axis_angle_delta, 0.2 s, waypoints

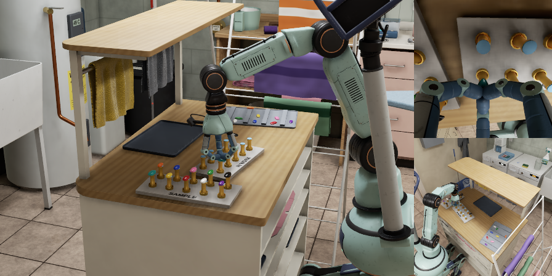R 405 176 906, -10 0 -99, -64 -77 7, 0, tips 0 -9 129, 7 4 129, -7 4 130. Base. Camera -60 1735 1600, 29 -89 -36, -95 -31 0

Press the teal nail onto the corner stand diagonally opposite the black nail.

position: 0.0 0.0 0.2; rotation: 0.37 0.93 0.01 0.5; gripper: 0.0; thumb: 0.0 -0.2 0.1; index: 0.0 0.0 0.0; middle: 0.0 0.0 0.0
base: 0.0 0.0 0.0
